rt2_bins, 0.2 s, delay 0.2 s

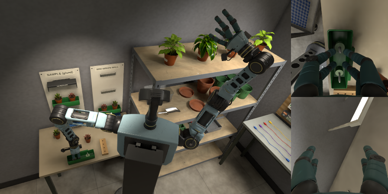R 167 -192 1157, 53 78 33, -65 13 75, 112, tips 19 -66 131, 19 66 131, -19 66 131, -19 -66 131. L 96 508 61, 1 1 -100, 85 52 2, 16, tips 18 16 131, 19 -16 131, -19 -15 131, -19 15 131. Base. Camera -650 2 1421, 75 5 -66, 16 -98 11

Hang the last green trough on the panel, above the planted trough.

0 128 128 128 128 128 128 0 128 128 128 128 128 128 128 128 128 128 128 128 128 126 136 128 128 128 217 128 128 128 128 128 128 128 128 128 128 128 128 128 128 128
